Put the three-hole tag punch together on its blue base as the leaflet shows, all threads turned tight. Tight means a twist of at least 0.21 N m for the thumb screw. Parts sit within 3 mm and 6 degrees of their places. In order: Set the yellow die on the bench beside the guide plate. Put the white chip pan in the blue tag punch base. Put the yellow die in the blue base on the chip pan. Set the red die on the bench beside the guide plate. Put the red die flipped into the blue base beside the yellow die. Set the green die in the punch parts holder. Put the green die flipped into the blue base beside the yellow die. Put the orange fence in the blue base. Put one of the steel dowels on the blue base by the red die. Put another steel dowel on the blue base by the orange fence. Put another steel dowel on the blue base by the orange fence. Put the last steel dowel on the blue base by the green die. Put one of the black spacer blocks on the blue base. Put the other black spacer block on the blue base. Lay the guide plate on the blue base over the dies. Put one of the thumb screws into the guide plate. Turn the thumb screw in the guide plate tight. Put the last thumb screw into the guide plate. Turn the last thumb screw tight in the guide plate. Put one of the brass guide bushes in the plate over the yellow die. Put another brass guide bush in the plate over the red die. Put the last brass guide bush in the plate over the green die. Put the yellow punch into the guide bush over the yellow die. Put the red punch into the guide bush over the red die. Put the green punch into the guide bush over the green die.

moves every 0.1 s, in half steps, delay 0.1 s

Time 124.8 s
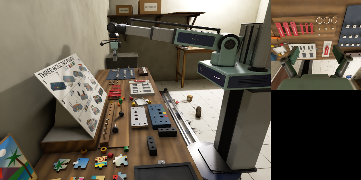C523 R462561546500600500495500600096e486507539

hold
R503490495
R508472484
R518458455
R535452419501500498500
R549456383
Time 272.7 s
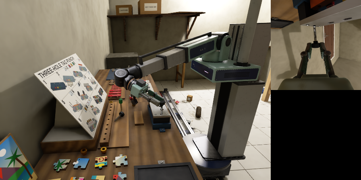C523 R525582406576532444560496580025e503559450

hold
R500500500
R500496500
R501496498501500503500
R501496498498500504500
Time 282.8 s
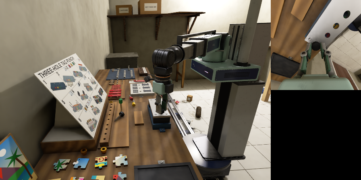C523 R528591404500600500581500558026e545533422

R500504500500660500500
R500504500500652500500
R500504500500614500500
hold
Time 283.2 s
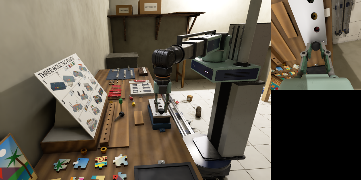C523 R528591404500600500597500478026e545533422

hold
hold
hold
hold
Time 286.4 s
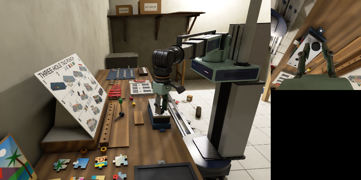C523 R528591404500600500436500423037e545534423

R500500500500334500500
R500500500500334500500
R500500500500342500479
R500500500500384500500
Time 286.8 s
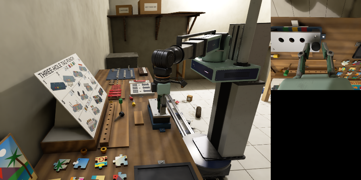C523 R528591404500600500520500402037e545534423

R500500500500432500500
hold
hold
hold
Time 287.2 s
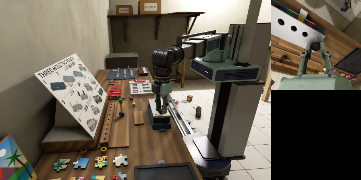C523 R528591404500600500557500418026e545534423

R500500500500508500500
R500500500500550500500
R500500500500598500500
R500500500500638500500
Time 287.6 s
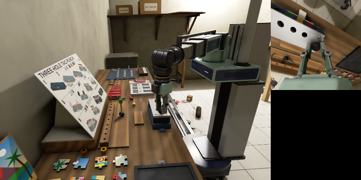C523 R528591404500600500547500412026e545534423

R500500500500656500500
R500500500500662500500
R500500500500666500500
R500500500500666500500
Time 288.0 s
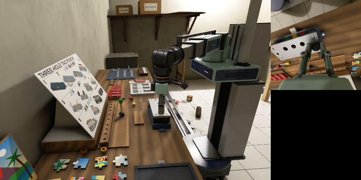C523 R528591404500600500468500405026e545534423

R500500500500666500500
R500500500500666500500
R500500500500668500500
R500500500500668500500
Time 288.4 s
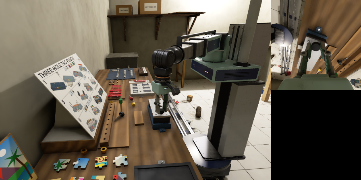C523 R528591404500600500406500466026e545534423

R500500500500668500500
R500500500500666500500
R500500500500666500500
R500500500500666500500
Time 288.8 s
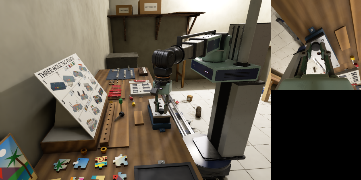C523 R528591404500600500415500553026e545534423

R500500500500668500500
R500500500500668500500
R500500500500668500500
R500500500500666500500
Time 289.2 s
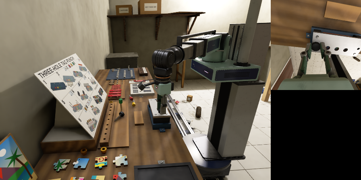C523 R528591404500600500489500599026e545534422

R500500500500666500500
R500500500500666500500
R500500500500666500500
R500500500500668500500
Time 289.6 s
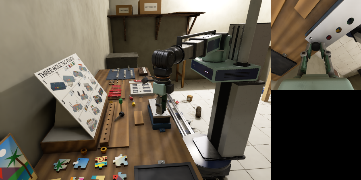C523 R528591404500600500571500571026e545534422

R500500500500668500500
R500500500500668500500
R500500500499658502500
R500500500499616502500
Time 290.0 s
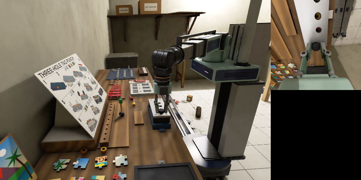C523 R528591404500600500599500489026e545534422

R500500500500568500500
hold
hold
hold
